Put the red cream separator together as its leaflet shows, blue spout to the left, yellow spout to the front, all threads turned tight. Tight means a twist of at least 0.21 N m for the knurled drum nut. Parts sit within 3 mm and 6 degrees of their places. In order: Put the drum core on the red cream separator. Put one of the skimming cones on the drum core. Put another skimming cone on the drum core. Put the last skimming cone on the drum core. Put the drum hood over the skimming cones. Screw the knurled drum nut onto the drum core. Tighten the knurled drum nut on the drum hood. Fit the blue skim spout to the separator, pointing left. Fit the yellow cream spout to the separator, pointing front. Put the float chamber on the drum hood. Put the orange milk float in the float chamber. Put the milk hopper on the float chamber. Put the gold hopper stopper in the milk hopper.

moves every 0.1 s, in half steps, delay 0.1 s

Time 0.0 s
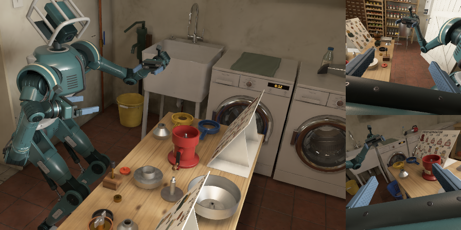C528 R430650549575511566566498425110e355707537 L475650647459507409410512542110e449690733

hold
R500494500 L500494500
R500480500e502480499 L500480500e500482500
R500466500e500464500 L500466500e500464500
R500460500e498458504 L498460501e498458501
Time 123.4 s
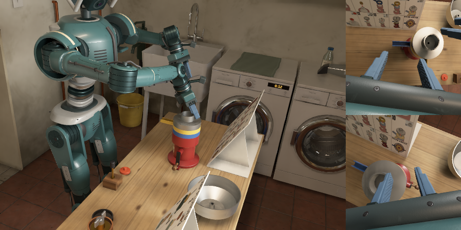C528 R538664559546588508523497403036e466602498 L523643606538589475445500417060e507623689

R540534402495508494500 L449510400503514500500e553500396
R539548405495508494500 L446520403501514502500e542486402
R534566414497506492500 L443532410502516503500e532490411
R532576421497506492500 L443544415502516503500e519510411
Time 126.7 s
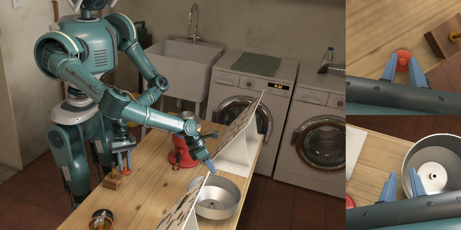C528 R554701518556583496511487401026e461622496 L464726548516593467411500455024e493659629

hold
hold
hold
hold
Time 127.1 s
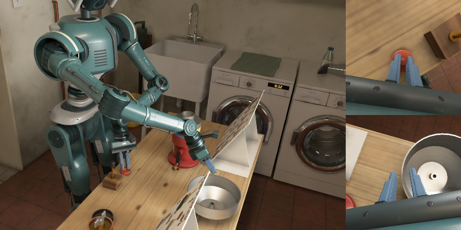C528 R554701518556583496511487401026e461622496 L464726548516593467411500455012e493659629

hold
hold
L500498500500500500504
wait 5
L504476502
L511448504500498500500
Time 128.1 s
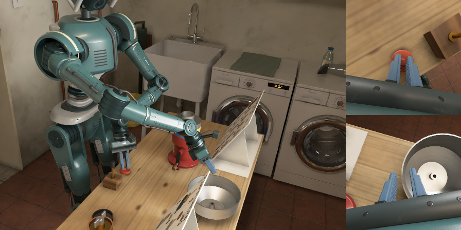C528 R554701518556583496511487401026e461622496 L464726549516593467411500455012e494658630

L523424510500496500500
L535414518502492499500
L542406520500490500500
L545406521500490500500e542456518
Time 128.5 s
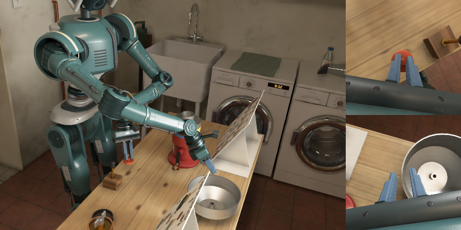C528 R554701518556583496511487401026e461622496 L470709551518593467412500452012e501652633

L546406520500490500500
L546406520503490500500
L545406521503490500500
L543408522500492500500
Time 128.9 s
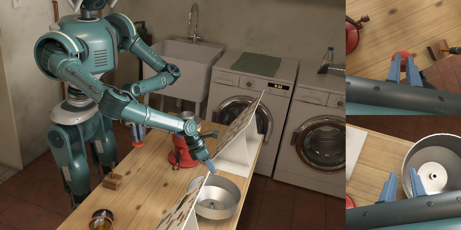C528 R554701518556583496511487401026e461622496 L480689555520593469416500445012e509643636

L547410524500492500500
L553412525500490500500
L561420528500488500500
L569430532500488500500
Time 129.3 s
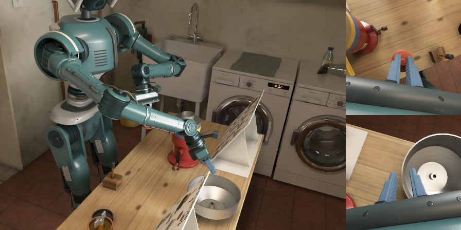C528 R554701518556583496511487401026e461622496 L490669561522593470420499440012e514633642

L581444538502488499500
L589460542502488499500
L593480543500488500500
L593496543500490500500
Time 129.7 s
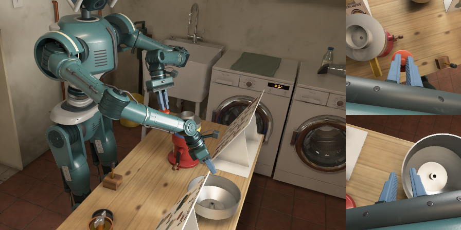C528 R554701518556583496511487401026e461622496 L508659569525593473426500433012e517627655

L589510544500490500500
L580516539500492500500
L562516530500494500500
L541512519
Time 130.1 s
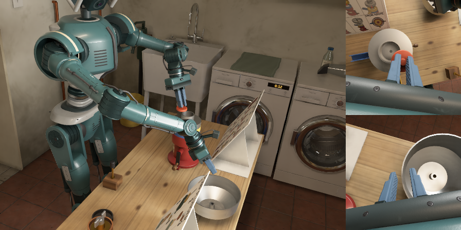C528 R554701518556583496511487401026e461622496 L526661578526593474430500428012e516626666

L520506509499498498500
hold
hold
hold
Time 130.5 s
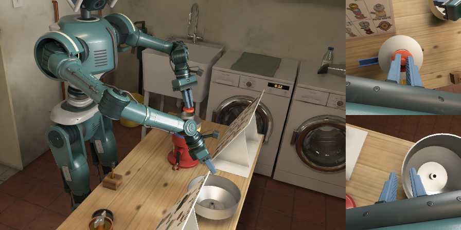C528 R554701518556583496511487401026e461622496 L530662580527593474431500427012e515626667

hold
R500522500 L499516498
R499546498 L499530498
R499562498 L500536500
R502562499 L500534500
